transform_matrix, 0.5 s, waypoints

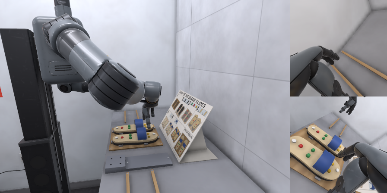R 393 -48 153, 1 1 -100, 16 99 1, 96, tips 17 -13 122, 29 106 124, 6 107 125, -13 40 67. L 359 400 158, -1 0 -100, -47 -88 0, 96, tips 16 13 122, 29 -106 123, 6 -107 125, -13 -40 67. Base. Camera 174 -812 479, 26 94 -23, 96 -27 -3
right matrix: -0.987 0.159 0.008 0.393 0.159 0.987 0.011 -0.048 -0.006 0.012 -1.000 0.153; gripper: 0.096; thumb: 0.017 -0.013 0.122; index: 0.029 0.106 0.124; middle: 0.006 0.107 0.125; ring: -0.013 0.040 0.067
left matrix: 0.880 -0.475 -0.013 0.359 -0.475 -0.880 0.002 0.400 -0.012 0.005 -1.000 0.158; gripper: 0.096; thumb: 0.016 0.013 0.122; index: 0.029 -0.106 0.123; middle: 0.006 -0.107 0.125; ring: -0.013 -0.040 0.067
base: 0.000 0.000 0.000

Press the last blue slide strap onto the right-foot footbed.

right matrix: -0.987 0.160 0.002 0.405 0.160 0.987 0.009 -0.147 -0.001 0.010 -1.000 0.184; thumb: 0.017 -0.013 0.121; index: 0.029 0.105 0.124; middle: 0.006 0.107 0.124; ring: -0.013 0.040 0.066
left matrix: 0.880 -0.474 -0.013 0.359 -0.474 -0.880 0.002 0.401 -0.012 0.004 -1.000 0.158; index: 0.030 -0.107 0.123; middle: 0.006 -0.107 0.124
